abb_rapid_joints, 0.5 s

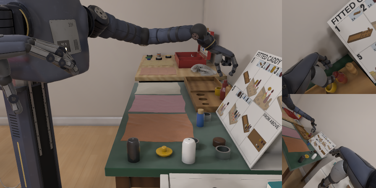R joints 87 114 -86 123 151 -50 -69, 359 -341 1032, 29 41 -87, 50 71 50, 96, tips 15 -12 123, 21 106 124, 4 106 125, -13 107 122, -28 104 102. L joints 38 71 -35 97 46 -63 45, 579 489 901, 10 4 -99, -92 -37 -11, 27, tips 15 -26 125, 24 -68 125, 6 -68 126, -10 -40 66, -21 -39 60. Torso joints 638. Base. Camera 715 -664 1150, -42 86 -29, 90 43 -3
T_ROB_R: MoveAbsJ [86.6,113.9,-85.7,123.3,150.8,-50.1,-68.8], vmax, fine, tool0;
T_ROB_R: g_MoveTo 96.0;
T_ROB_R: Set_thumb [15.0,-12.0,123.1];
T_ROB_R: Set_index [21.1,105.7,124.2];
T_ROB_R: Set_middle [4.0,106.3,125.3];
T_ROB_R: Set_ring [-12.5,106.7,121.6];
T_ROB_R: Set_little [-28.1,104.4,102.2];
T_ROB_L: MoveAbsJ [37.9,70.6,-34.9,97.1,46.2,-63.5,44.9], vmax, fine, tool0;
T_ROB_L: g_MoveTo 27.0;
T_ROB_L: Set_thumb [14.8,-26.0,124.5];
T_ROB_L: Set_index [23.7,-67.8,125.2];
T_ROB_L: Set_middle [6.5,-68.3,125.7];
T_ROB_L: Set_ring [-9.6,-39.8,65.8];
T_ROB_L: Set_little [-21.0,-38.7,59.8];
Set_torso [638.3];
Set_base [0.0,0.0,0.0];

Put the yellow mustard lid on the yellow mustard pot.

T_ROB_L: MoveAbsJ [37.6,71.0,-34.9,99.7,45.6,-65.2,46.8], vmax, fine, tool0;
T_ROB_L: g_MoveTo 27.1;
T_ROB_L: Set_thumb [15.0,-26.0,124.5];
T_ROB_L: Set_index [23.6,-67.4,125.1];
T_ROB_L: Set_middle [6.4,-68.5,125.7];
T_ROB_L: Set_ring [-9.7,-40.2,64.9];
T_ROB_L: Set_little [-20.8,-38.6,59.9];
